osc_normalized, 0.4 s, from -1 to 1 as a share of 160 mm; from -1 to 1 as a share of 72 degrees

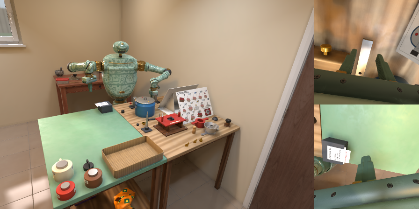R 539 -340 267, -1 0 -100, 65 -76 -1, 0. L 390 291 62, 0 1 -100, 97 25 0, 45. Base. Camera 2074 -362 782, -85 36 -39, 36 93 6

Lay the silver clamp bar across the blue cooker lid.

[0.000, 0.000, 0.000, 0.000, 0.000, 0.000, 1.00, -0.009, -0.010, -0.259, 0.000, 0.000, 0.000, 0.18, 0.000, 0.000, 0.000]
